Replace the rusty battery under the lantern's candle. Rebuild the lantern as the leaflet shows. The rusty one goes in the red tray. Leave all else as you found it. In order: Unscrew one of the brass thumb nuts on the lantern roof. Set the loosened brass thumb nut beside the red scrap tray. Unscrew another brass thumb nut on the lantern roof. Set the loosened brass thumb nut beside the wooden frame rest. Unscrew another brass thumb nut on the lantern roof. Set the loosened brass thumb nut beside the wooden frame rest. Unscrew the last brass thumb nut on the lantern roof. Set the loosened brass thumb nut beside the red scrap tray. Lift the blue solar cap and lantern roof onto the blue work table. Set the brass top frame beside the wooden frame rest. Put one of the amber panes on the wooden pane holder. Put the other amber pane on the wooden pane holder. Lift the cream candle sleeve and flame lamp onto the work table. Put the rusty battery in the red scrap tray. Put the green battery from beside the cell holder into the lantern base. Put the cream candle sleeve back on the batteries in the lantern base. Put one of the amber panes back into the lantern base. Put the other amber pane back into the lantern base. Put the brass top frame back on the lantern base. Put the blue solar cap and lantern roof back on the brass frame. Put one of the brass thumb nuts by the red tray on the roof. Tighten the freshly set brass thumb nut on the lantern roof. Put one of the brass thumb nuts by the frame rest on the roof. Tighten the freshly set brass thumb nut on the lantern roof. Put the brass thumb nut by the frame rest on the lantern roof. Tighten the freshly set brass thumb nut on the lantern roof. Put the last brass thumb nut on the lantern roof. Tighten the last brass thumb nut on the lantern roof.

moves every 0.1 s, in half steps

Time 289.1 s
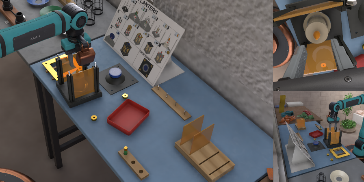C545 R449782570500600500586500551044

R492508502500502500500
hold
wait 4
R501498498
hold
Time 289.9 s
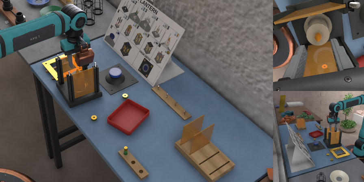C545 R449783571500600500586500550044

hold
hold
hold
E500493
E500470
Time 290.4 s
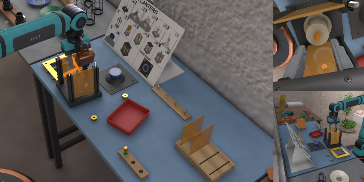C545 R449783571500600500586500550044

E500437
E500402
E500377
E500367
